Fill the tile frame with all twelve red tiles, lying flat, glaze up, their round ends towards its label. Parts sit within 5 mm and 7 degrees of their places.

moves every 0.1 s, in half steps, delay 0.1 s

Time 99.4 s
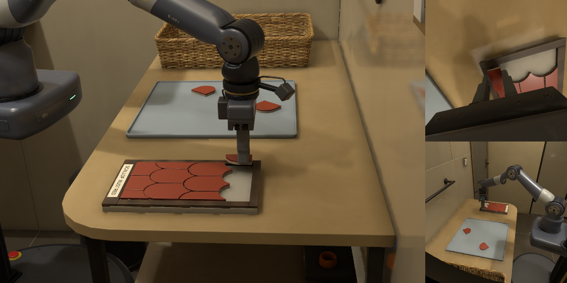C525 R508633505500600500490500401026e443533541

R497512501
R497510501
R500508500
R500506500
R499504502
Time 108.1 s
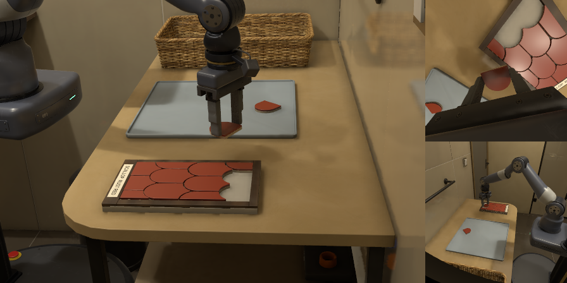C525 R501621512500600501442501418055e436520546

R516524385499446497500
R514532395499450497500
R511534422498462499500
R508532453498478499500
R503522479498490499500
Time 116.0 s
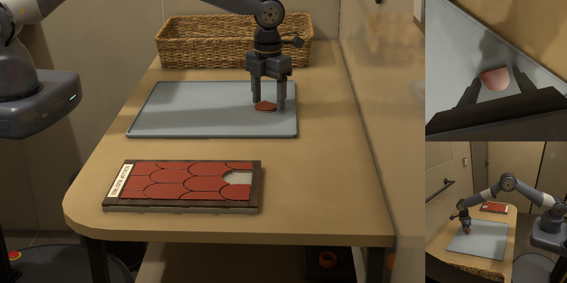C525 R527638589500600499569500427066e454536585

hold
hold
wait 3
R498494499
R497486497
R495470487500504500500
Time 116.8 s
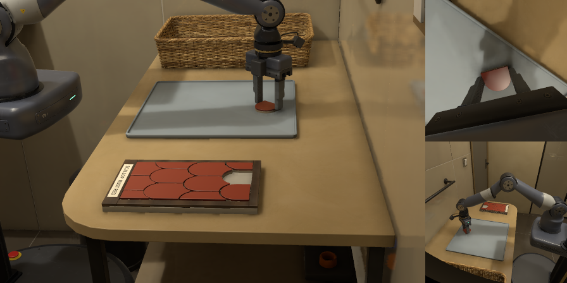C525 R527638589500600499569500427055e454536585

R491454472500508500500
R485446441500514500500
R480446412500522500500
R476454395500528500500
R474464386500530500500
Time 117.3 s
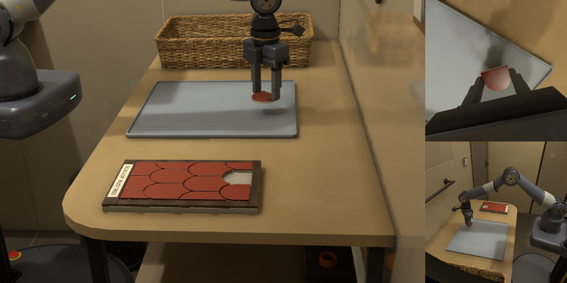C525 R525627577500600500560500420055e449527579

R474472381500530500500
R473478379500530500500
R472486380500530500500
R472492380499532502500
R474496377499532502500
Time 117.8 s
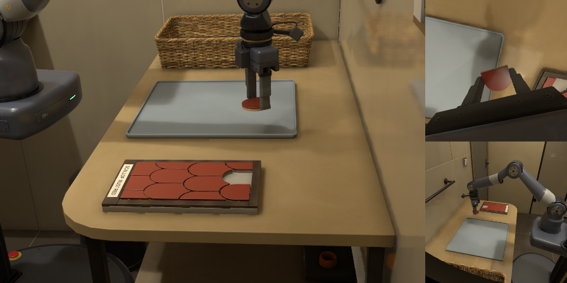C525 R518620545500600500535500406055e444522562

R474504377500532500500
R473512379500532500500
R474516381498532499500
R477528389498528499500
R478536401500526500500
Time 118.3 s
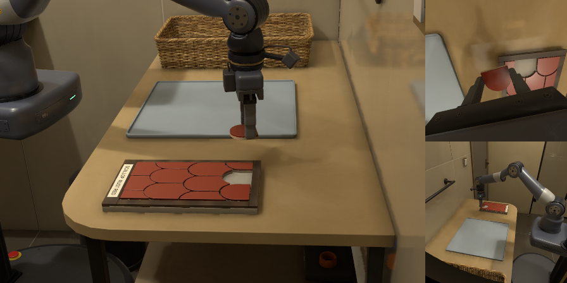C525 R510622511500600500505500400055e441527545

R483538429500518500500
R490536458498510499500
R495524482498506499500
R498510495
hold
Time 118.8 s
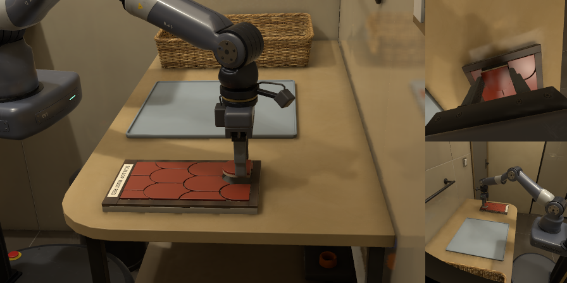C525 R507632494500600500490500401055e442537536

R499500502
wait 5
R499498502
hold
hold
R497498501
hold
R497500501
R498504499
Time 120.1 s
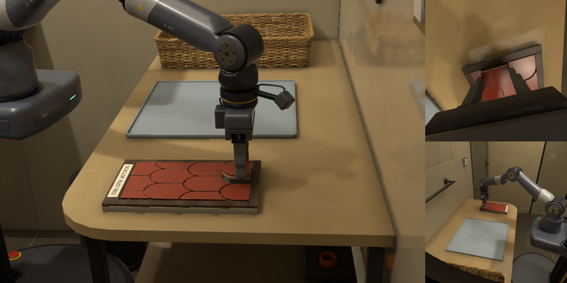C525 R507632494500600500490500401055e442537536

R498508499499498502500
R498512499
R499512502500500500500
R499508502
R499504502
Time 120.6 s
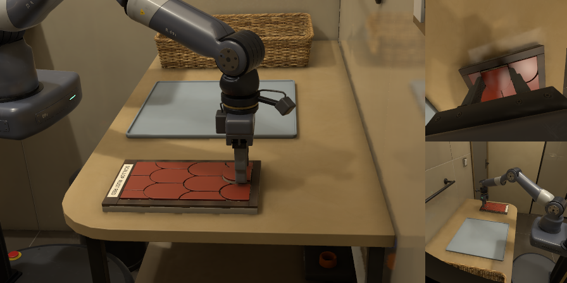C525 R507635494499600500490500400055e442539535

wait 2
R498498499
hold
R497498501500500500510
R497498501500500500507
hold
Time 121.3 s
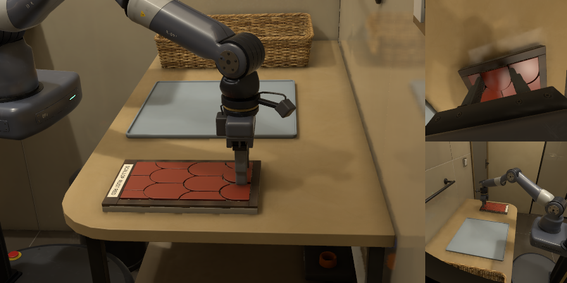C525 R507636494499600500490500400057e443539535

hold
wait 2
R498494499
R497488501
R497472503
R490454507500500500506
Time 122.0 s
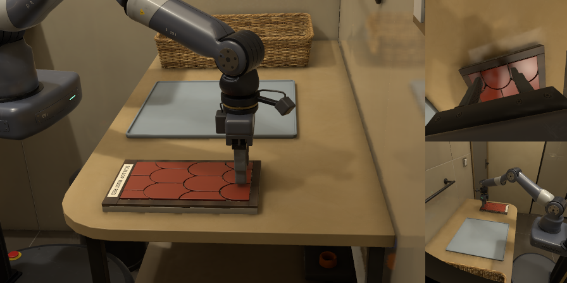C525 R507634494499600500490500400062e442539535

R476434514
R459420523500500500509
R442412533
R433416538500500500506
R432426540
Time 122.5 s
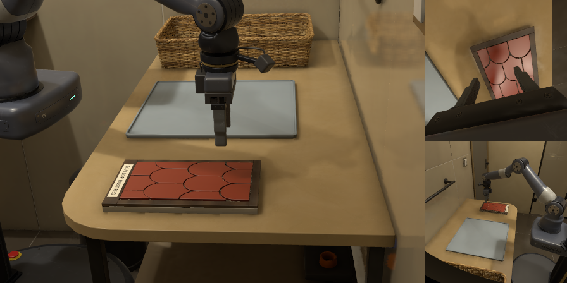C525 R497615500499600500490500400078e434521541

R438442536500500500500
R458464525
R476482514
R490494507
hold
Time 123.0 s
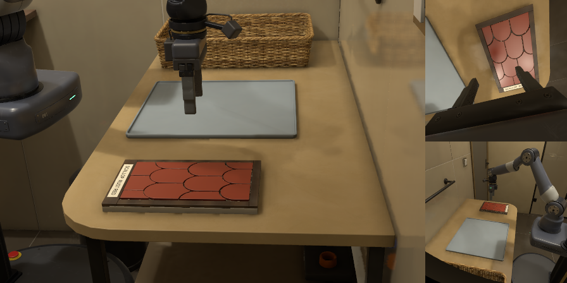C525 R486603507500600499490499400080e422505548

hold
R498500499
hold
hold
hold
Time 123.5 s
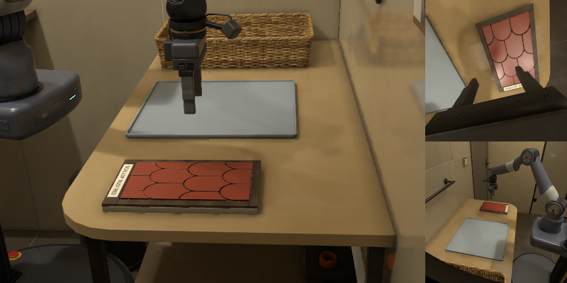C525 R486604507499600500490499400080e422505548

hold
hold
hold
hold
hold
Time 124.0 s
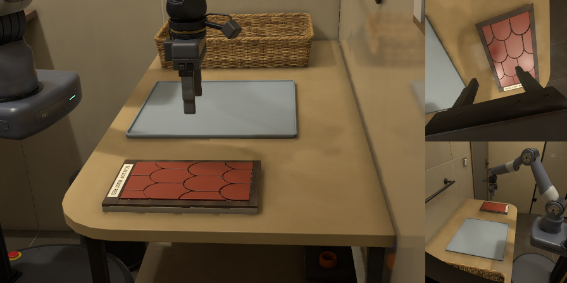C525 R486604507499600500490499400080e422505548

done
